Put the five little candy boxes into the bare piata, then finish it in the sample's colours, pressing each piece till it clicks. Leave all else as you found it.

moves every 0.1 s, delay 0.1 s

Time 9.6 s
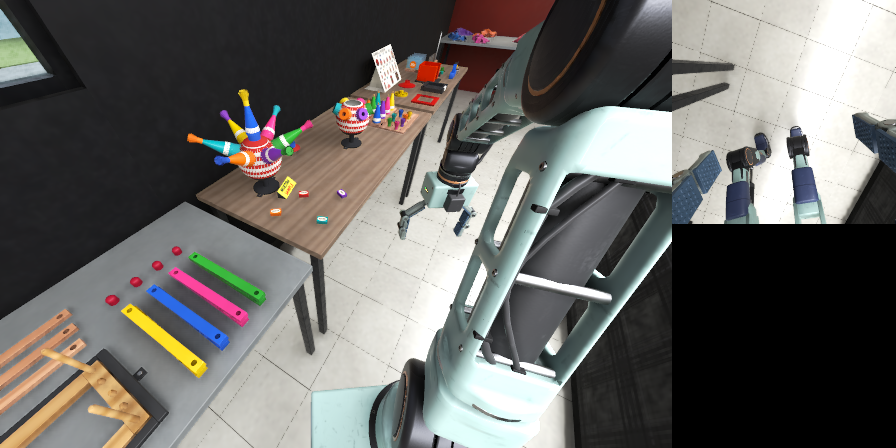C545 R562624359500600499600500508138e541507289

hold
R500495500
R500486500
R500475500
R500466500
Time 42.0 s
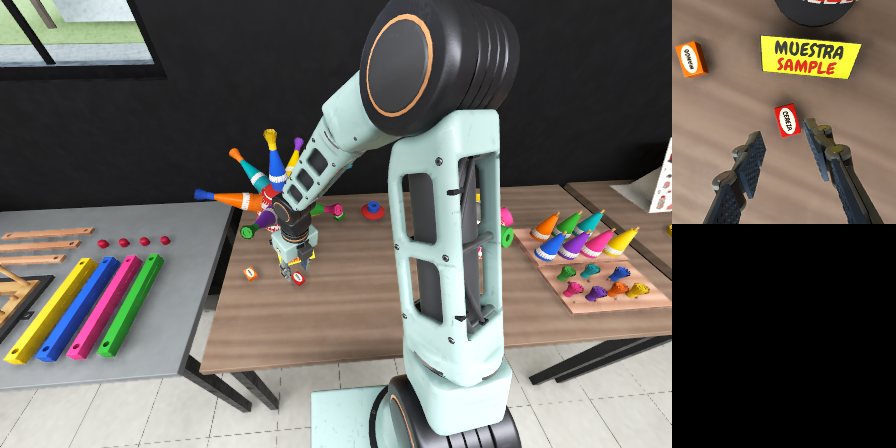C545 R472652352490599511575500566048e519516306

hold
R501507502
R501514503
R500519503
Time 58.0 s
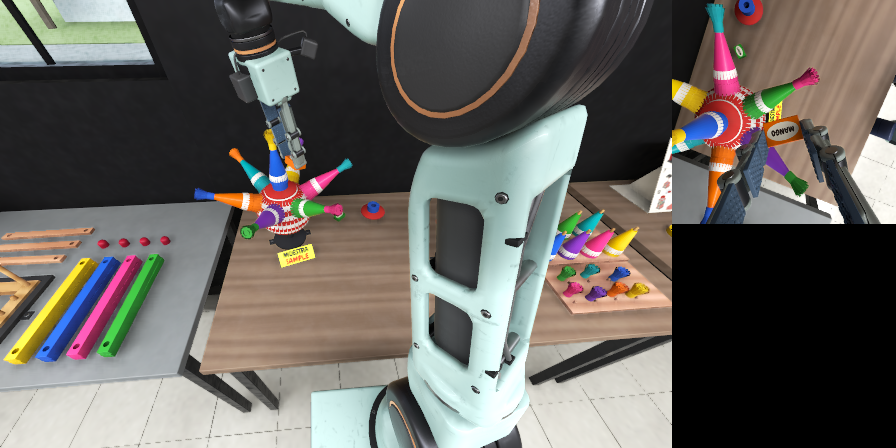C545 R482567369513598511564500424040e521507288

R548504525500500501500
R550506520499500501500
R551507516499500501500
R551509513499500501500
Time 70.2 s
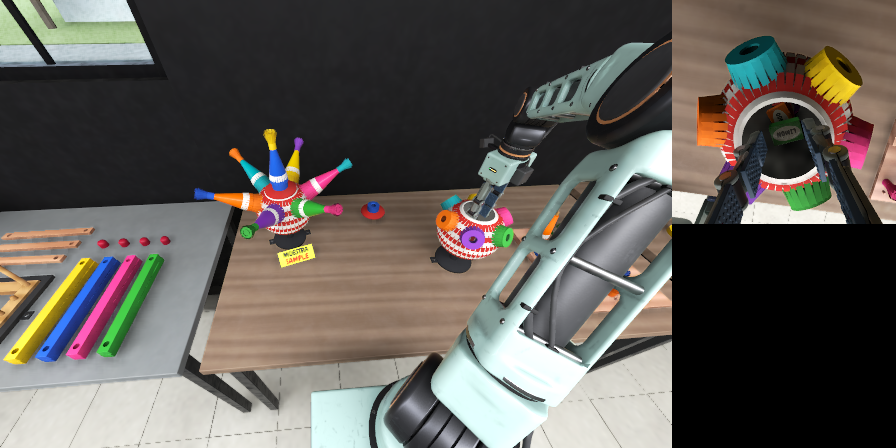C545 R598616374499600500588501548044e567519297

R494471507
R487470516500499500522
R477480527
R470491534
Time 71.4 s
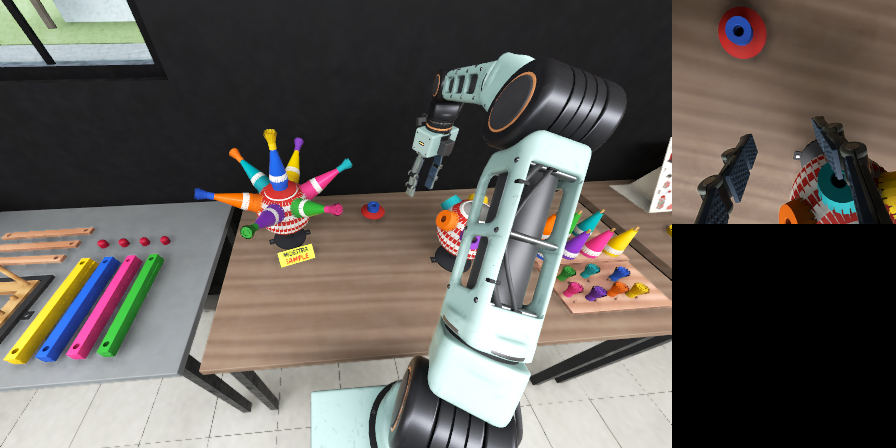C545 R562620406500600500586500551066e556532321

R468529527500499500500
R468529529500498500500
R469529529
R469529529
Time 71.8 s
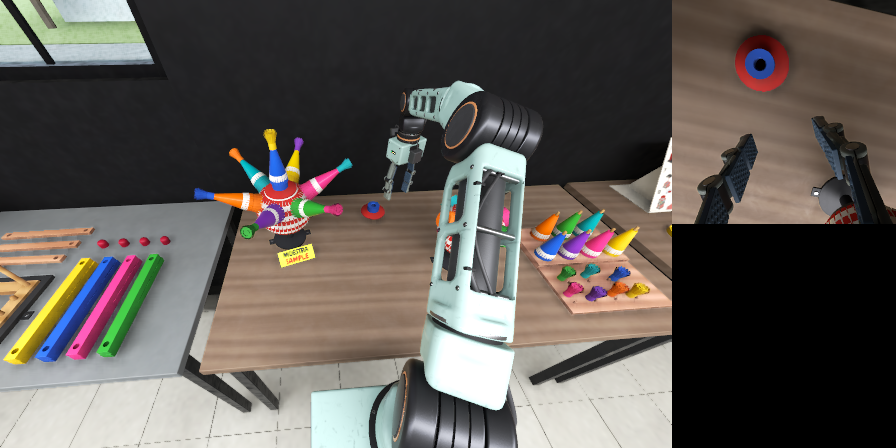C545 R548633419500600499585500553066e549545334

R472530528501499500500
R476530524
R484525516501499500500
R492518508
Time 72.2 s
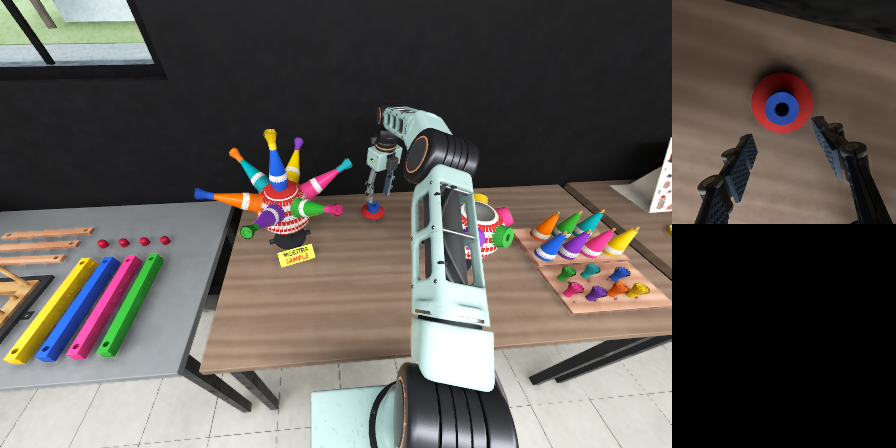C545 R538645429500600499584500554066e542561343

R498510503
hold
hold
hold
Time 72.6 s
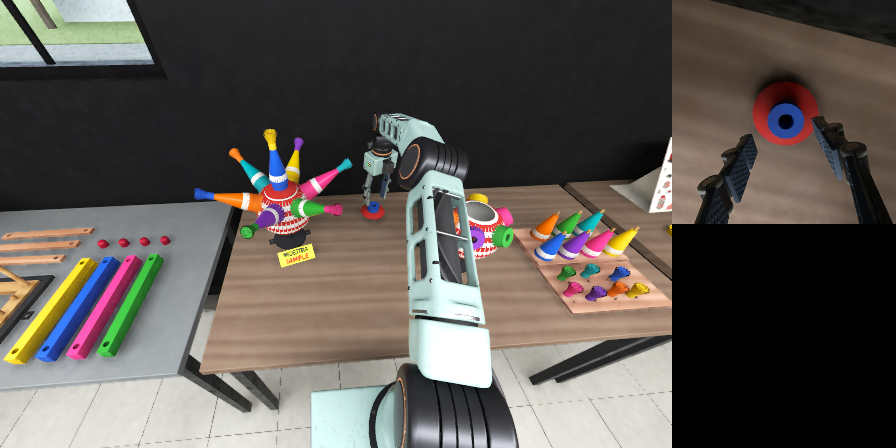C545 R537648430500600500584500554066e541562344

R500506502
R501513504
R501517503
R500517502
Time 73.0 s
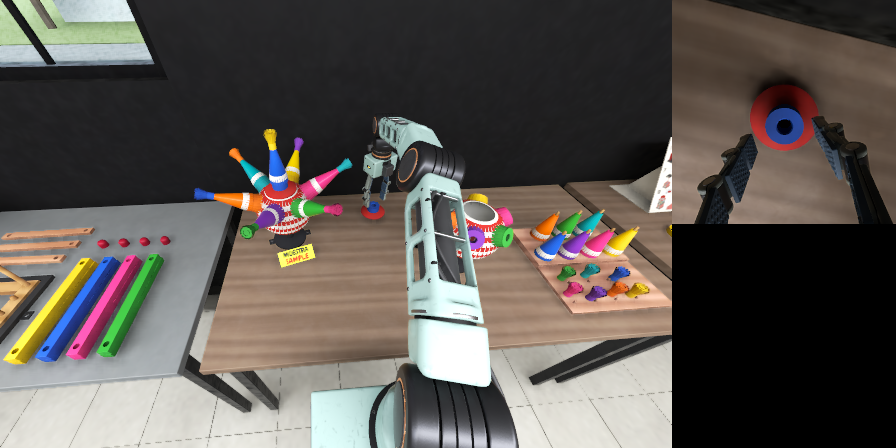C545 R537653431500600500584500554066e541566345

R500515501
R500511501500500500475
R500507500
hold
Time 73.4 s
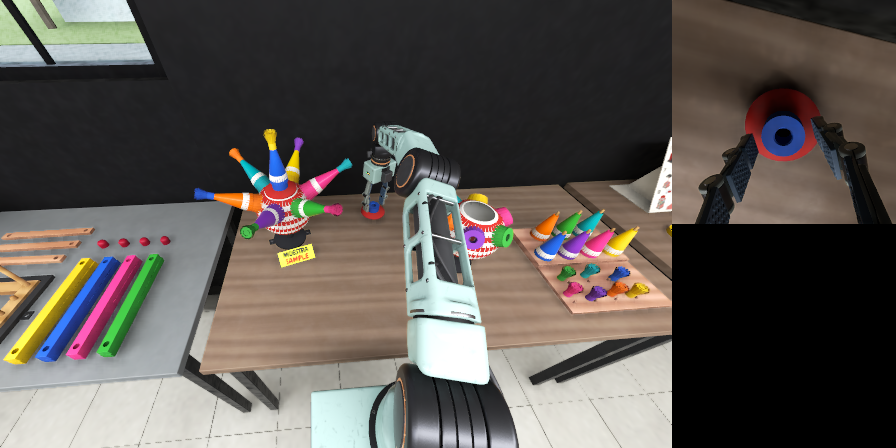C545 R537658431500600500584500554055e541569346

hold
R500500500
hold
R500500500500500500496
R500498499
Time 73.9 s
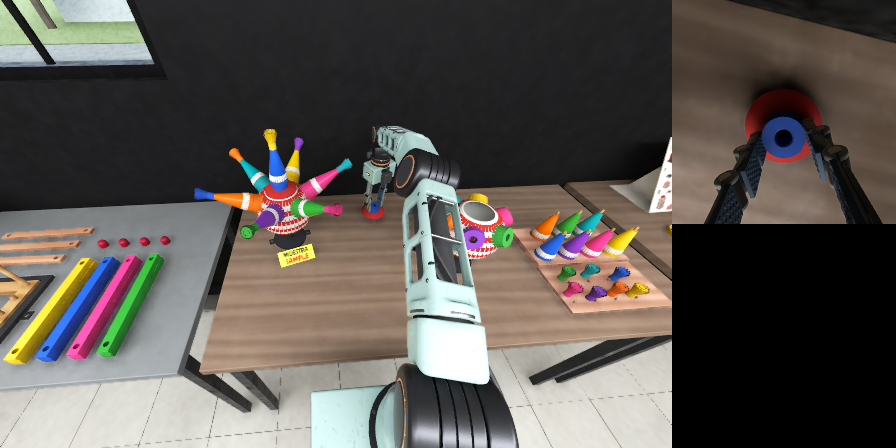C545 R537658431500600500584500554044e541569346

R501489498500501500500
R503478496501503500500
R509467487500508500500
R516461478500512500500e517456480
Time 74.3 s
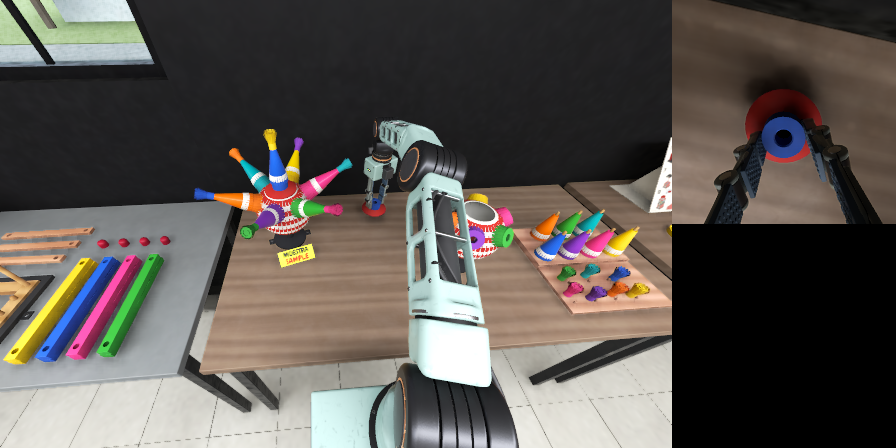C545 R539649428500600500587500549044e543560343

R520458472500513501500
R521459470499513501500
R521459469498513500500
R522459469499512500500
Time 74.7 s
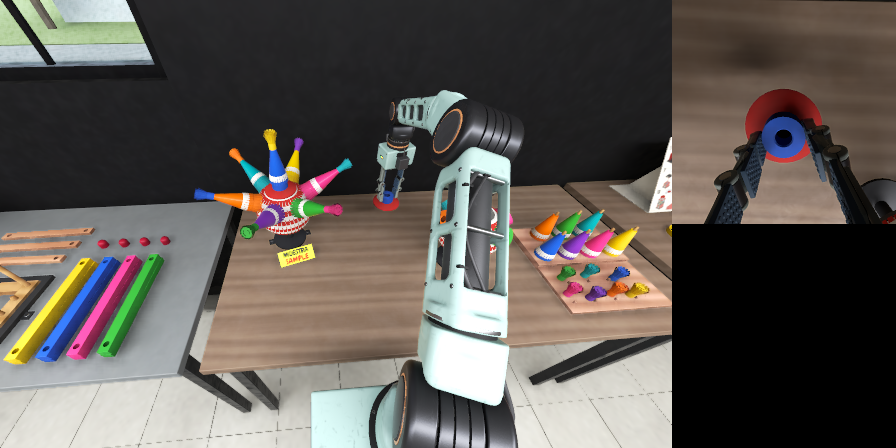C545 R549629414500600501596500528044e550540330

R523459470499511500500
R523459470499511500500
R522459472499511500500
R522459473499511500500
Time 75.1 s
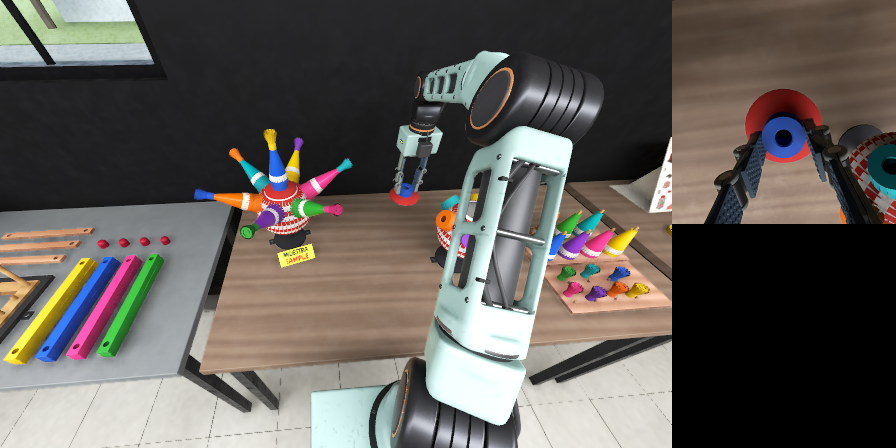C545 R558613402500600501599500514044e552525316

R525459475499511501500
R529461477499511501500
R537468477499511500500
R542478476499510500500
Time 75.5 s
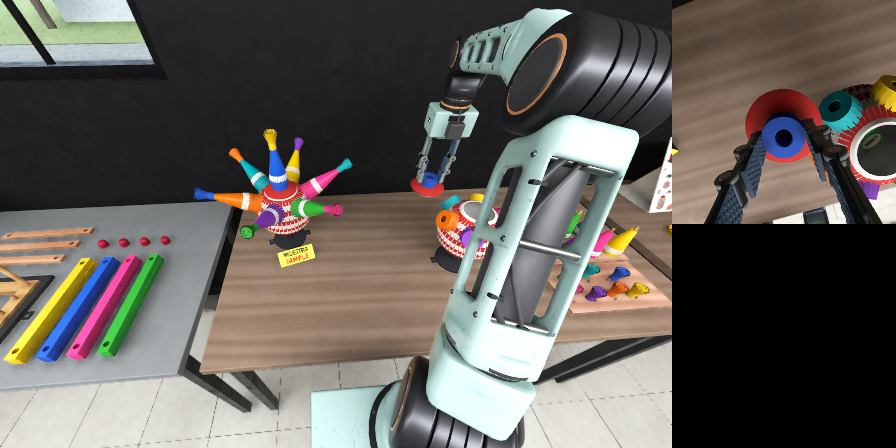C545 R573596390500600500600500495044e553518306

R544487474500511500500
R547493472500512499500
R545500471499511499500
R540507474499511500500
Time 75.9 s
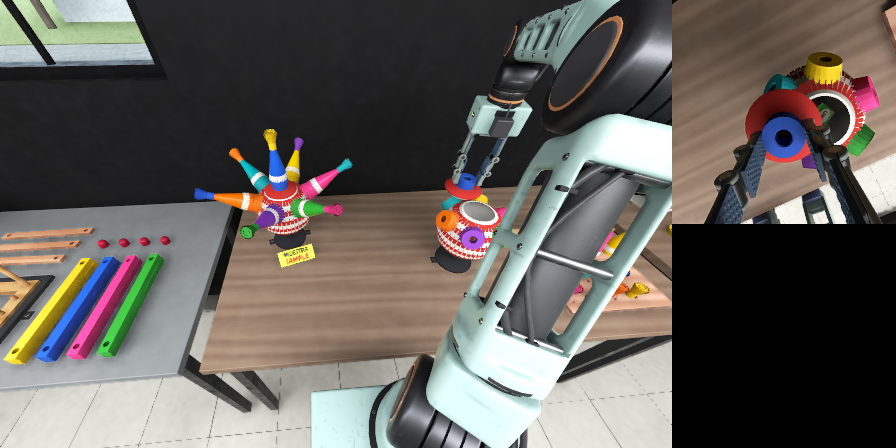C545 R590593379500600500598500480044e557515299

R528513482500509500500
R515514491500506499500
R505510497
hold
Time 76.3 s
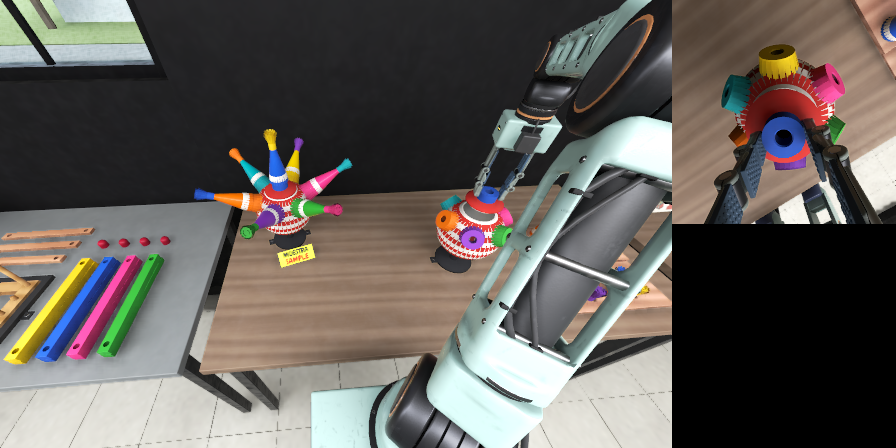C545 R598599374500600500596500471044e559515297

hold
hold
R500506499
R499512499
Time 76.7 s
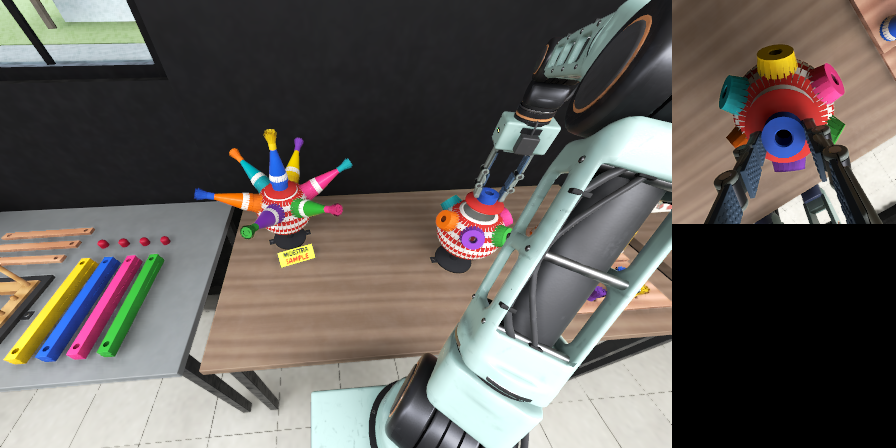C545 R598599374500600500596500471045e559515297

R499514499
R499511500
R500511500
R500510500
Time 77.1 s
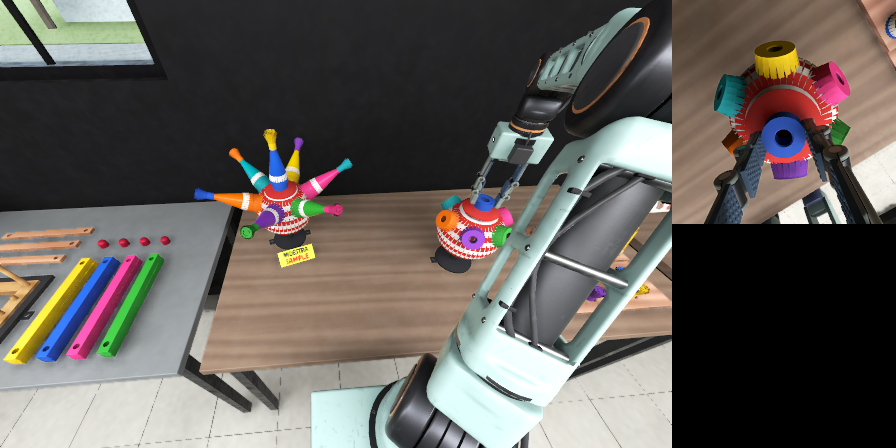C545 R598605374500600500596500471045e559515298

R500510500
R500510499
R500510499
hold
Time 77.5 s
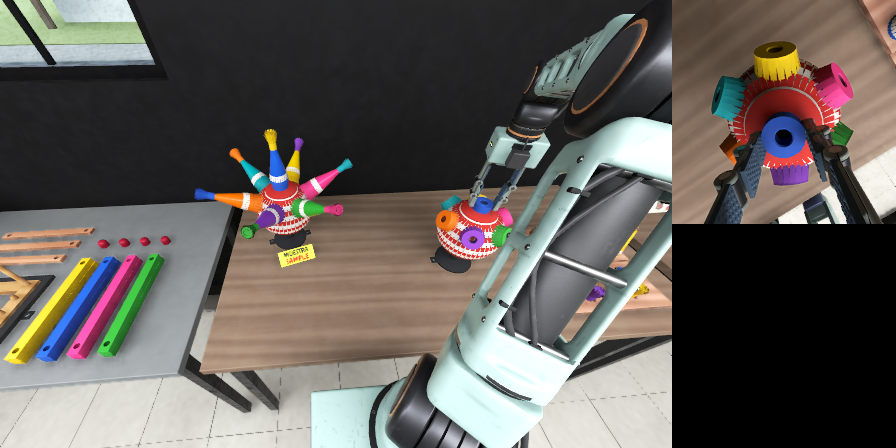C545 R598606374501600501596500471045e560515298

R500509499499501501500
hold
R500508499
R500504499
R500501499499501501511
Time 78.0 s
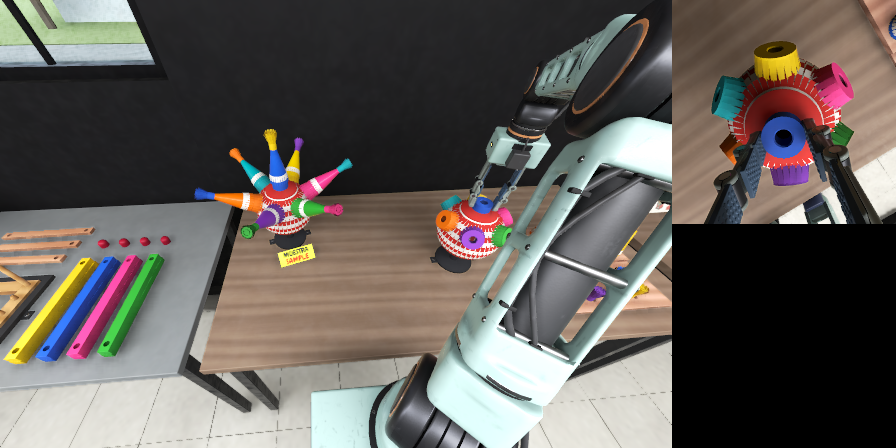C545 R598606374500600501596500471045e560516298

R500500499
hold
hold
R500498500
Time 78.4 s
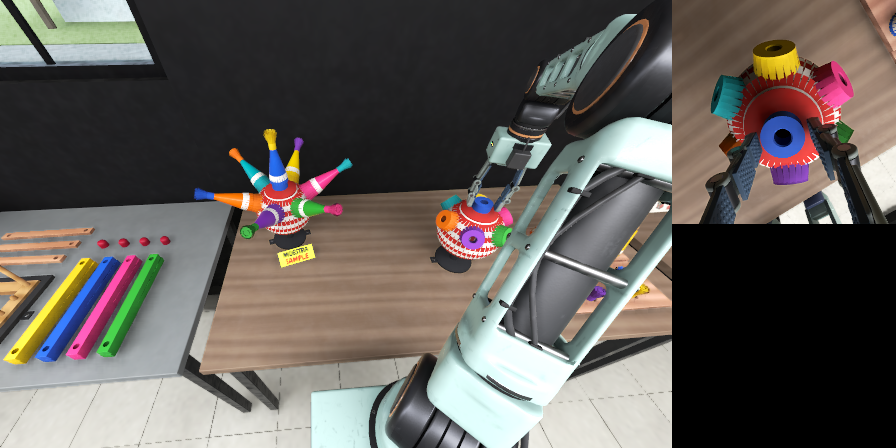C545 R598606374500600501596500470056e560516298

R500490500500499500500
R499482499500498500540
R496475493500495500540
R492473485500491500540
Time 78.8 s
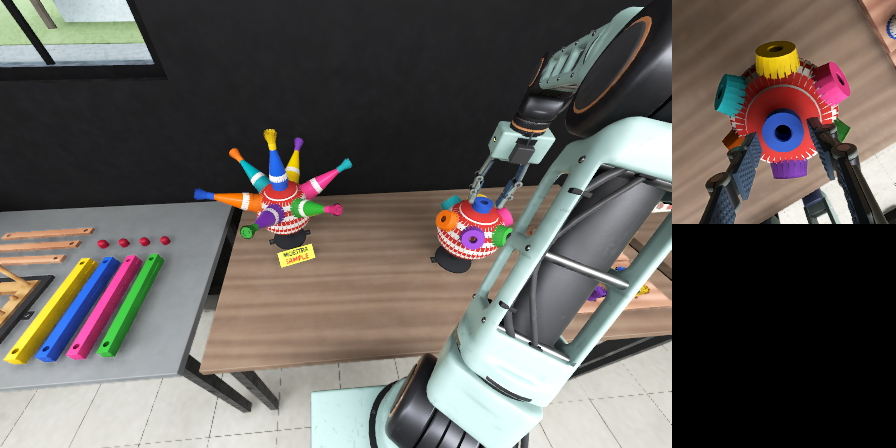C545 R598601373500600500596500473058e558514295

R486481473500487500540
R481495465500484500540
R481505464499484500540
R482508467499486500536
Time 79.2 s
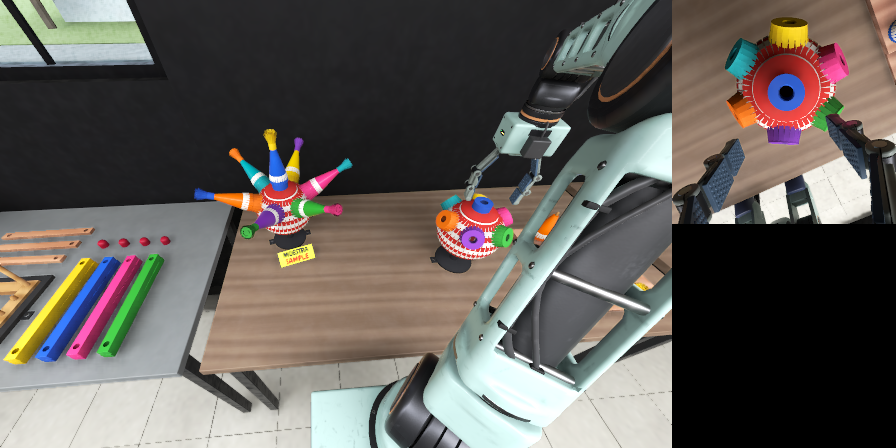C545 R590596359500600501600500496116e550507283

R486506475499490500500
R491502484500494500500
R496501492499496500500
hold
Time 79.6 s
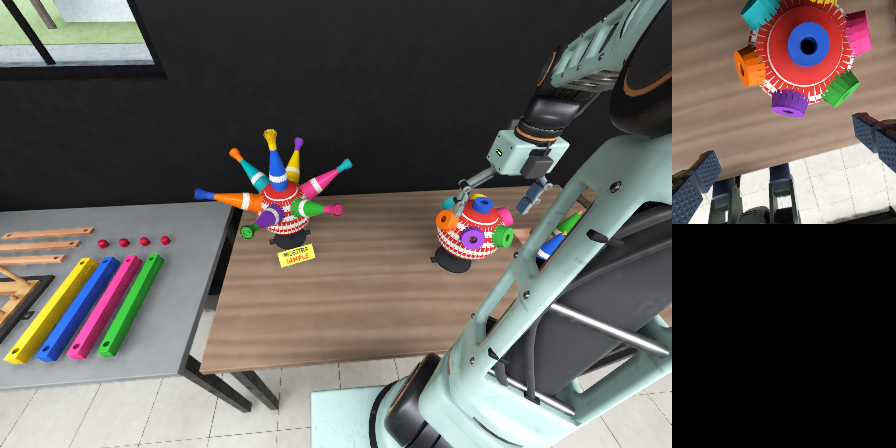C545 R586597351500600501600500507138e545505277

R500500500
hold
hold
B500499500
B499496500
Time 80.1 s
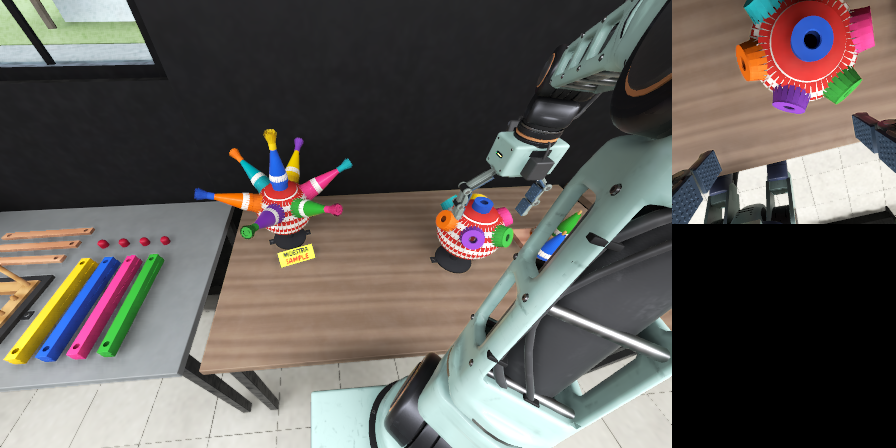C545 R586597351500600500600500508138e545505277

B499492500
B499489500
B498486500
B498484500
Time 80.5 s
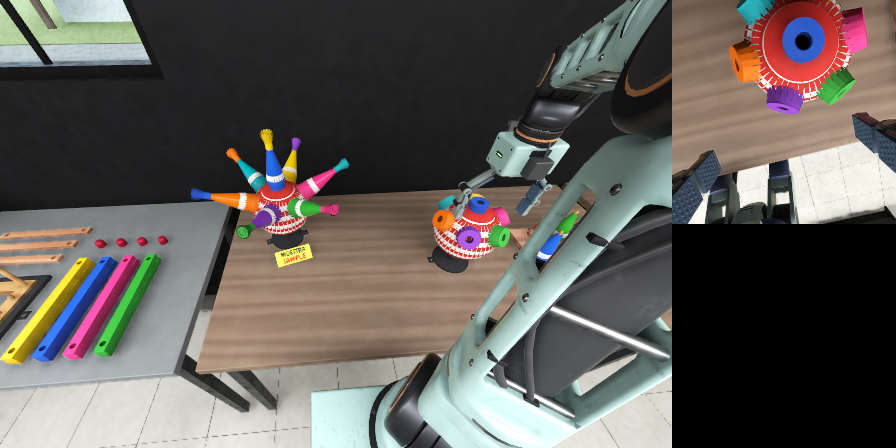C545 R586597351500600500600500508138e546505277

B498481500
B497478501
B497475501
B497473500
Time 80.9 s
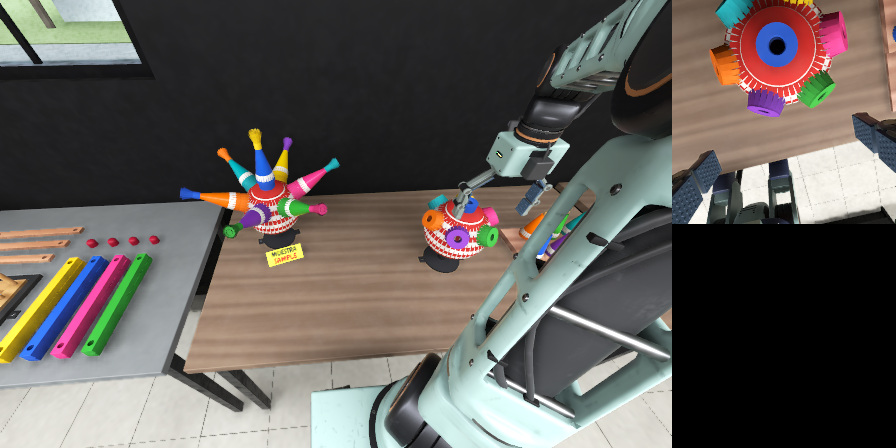C545 R586597351500600500600500508138e545505277

B496471500
B496469501
B496467501
B496465500
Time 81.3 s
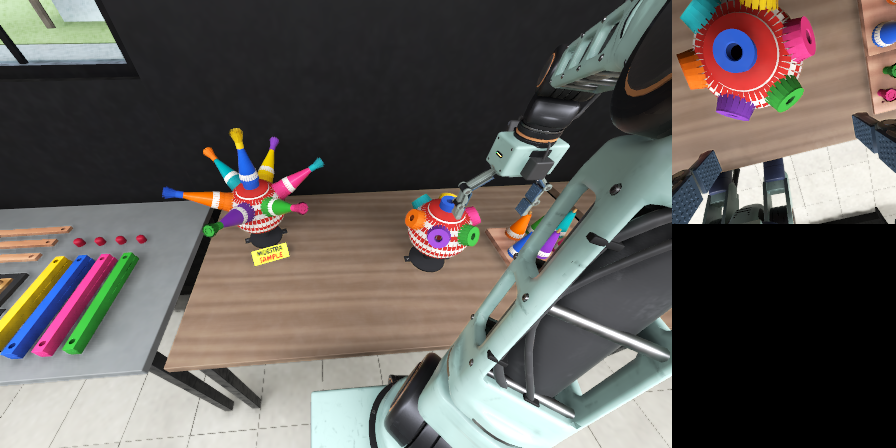C545 R586597351500600500600500508138e547505277

B496465500
B495463500
B495463501
B495461501
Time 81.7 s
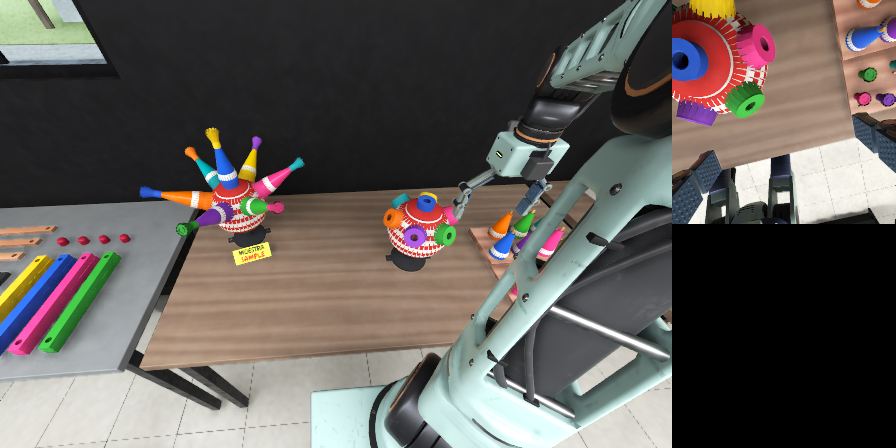C545 R586597351500600500600500508138e547505277

B496461501
B495460500
B495461500
B495463500
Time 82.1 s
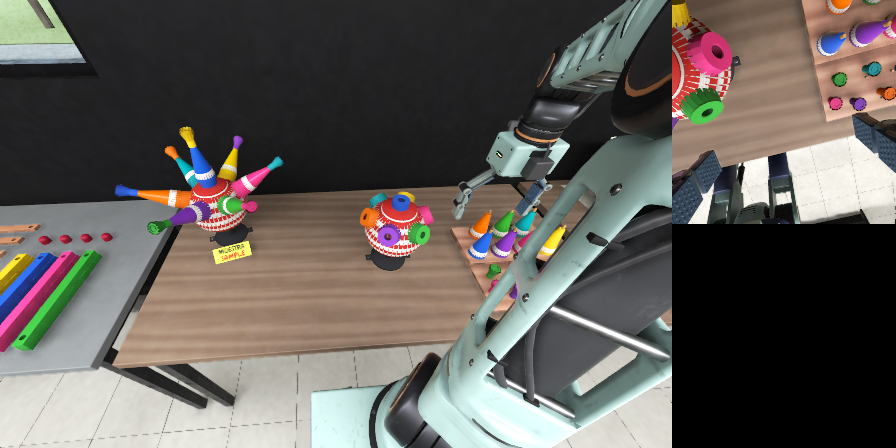C545 R585598351500600500600500508138e547505277

B496462501
B496463501
B496463501
B495465500
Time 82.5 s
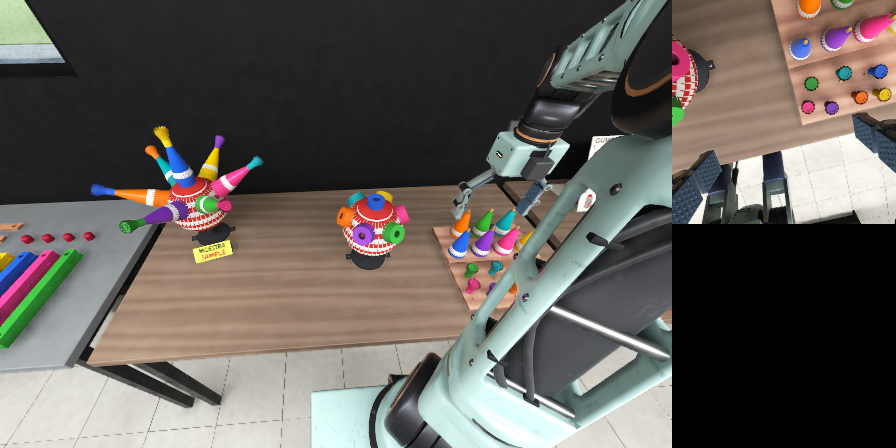C545 R586597351500600500600500508138e545505277

B495467500
B496469500
B497471501
B497473501
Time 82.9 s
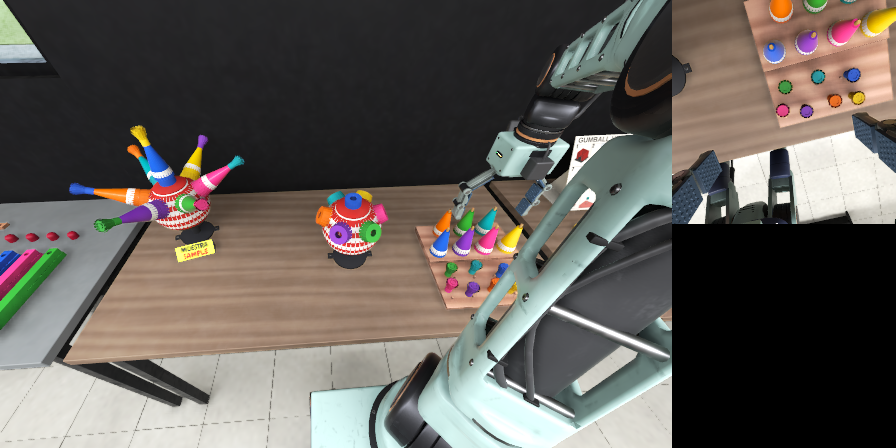C545 R586597351500600500600500508138e545505277

B497475500
R500500500 B497478500
B497480500
B498483500
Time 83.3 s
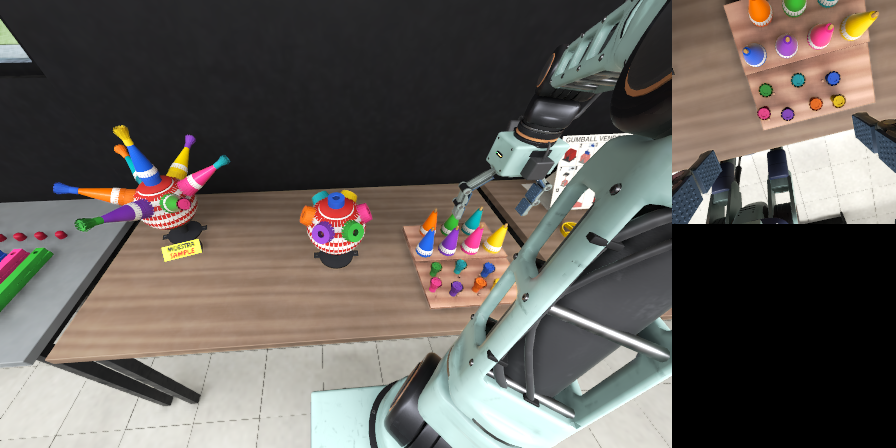C545 R586597351500600500600500508138e546505277

B499486500
B499488500
B499491500
B499495500
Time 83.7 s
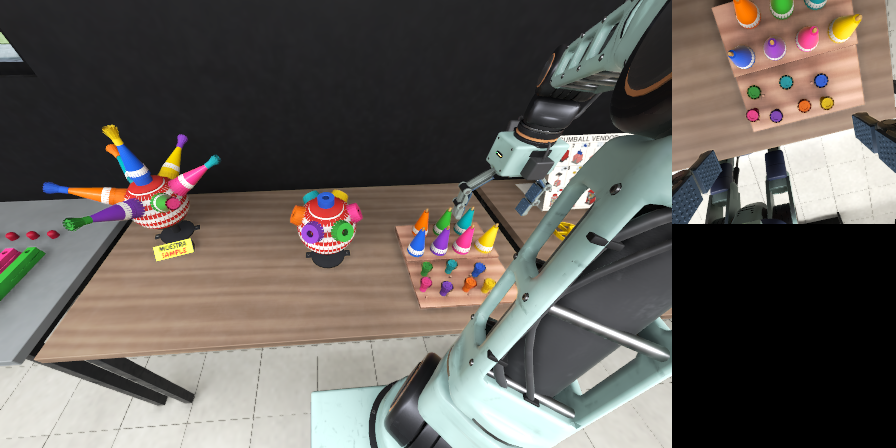C545 R586597351500600500600500508138e545505277

hold
hold
R498509498500498500500
R496520495500497500460
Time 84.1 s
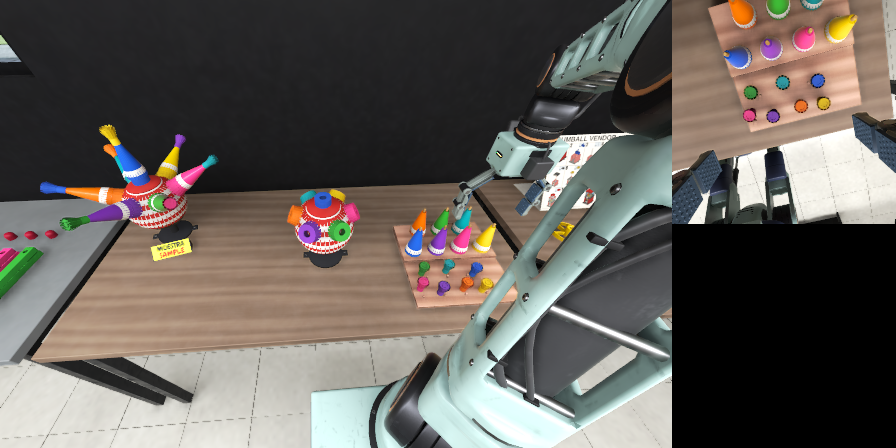C545 R586598351500600500600500508138e545505277

R494532492500494500460
R492541490500492500460
R491546489500490500460
R491547489500489500460
